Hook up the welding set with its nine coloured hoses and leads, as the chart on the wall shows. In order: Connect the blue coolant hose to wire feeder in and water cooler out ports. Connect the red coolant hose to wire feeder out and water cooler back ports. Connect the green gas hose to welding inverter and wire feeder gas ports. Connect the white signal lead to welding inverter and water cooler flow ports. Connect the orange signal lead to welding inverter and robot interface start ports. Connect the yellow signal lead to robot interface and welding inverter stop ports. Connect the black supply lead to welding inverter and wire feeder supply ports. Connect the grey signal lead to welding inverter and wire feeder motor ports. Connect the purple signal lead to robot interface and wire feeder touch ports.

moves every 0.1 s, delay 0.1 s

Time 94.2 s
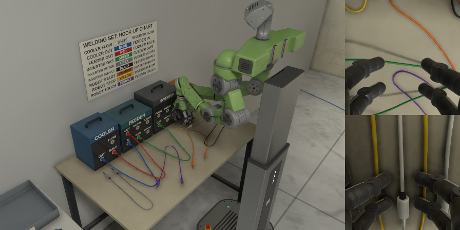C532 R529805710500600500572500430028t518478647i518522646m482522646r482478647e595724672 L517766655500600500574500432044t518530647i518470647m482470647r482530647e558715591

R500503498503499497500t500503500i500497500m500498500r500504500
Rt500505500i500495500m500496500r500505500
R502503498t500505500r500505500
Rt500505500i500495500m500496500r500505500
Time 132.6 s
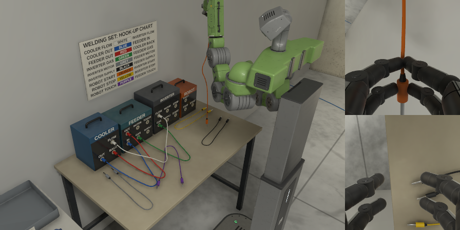C532 R625766718500600500433500426044t518470647i518530646m482530646r482470646e637718643 L555608689503557582400500504000t520506647i518494647m482488645r482513646e560643608

hold
hold
hold
hold
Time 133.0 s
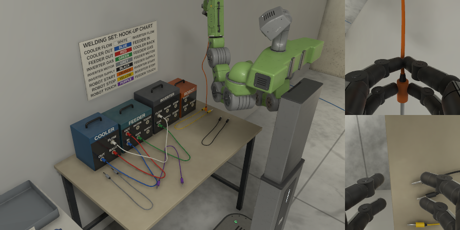C532 R625766718500600500433500426044t518470647i518530646m482530646r482470646e637718643 L555608689503557582400500504000t520506647i518494647m482488645r482513646e560643608

hold
hold
hold
hold
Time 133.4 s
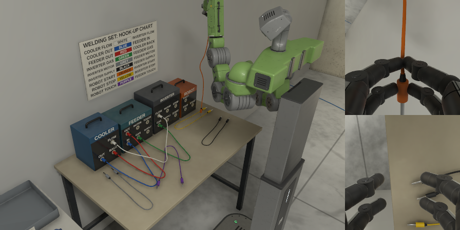C532 R625766718500600500433500426044t518470647i518530646m482530646r482470646e637718643 L555608689503557582400500504000t520506647i518494647m482488645r482513646e560643608

hold
hold
hold
hold
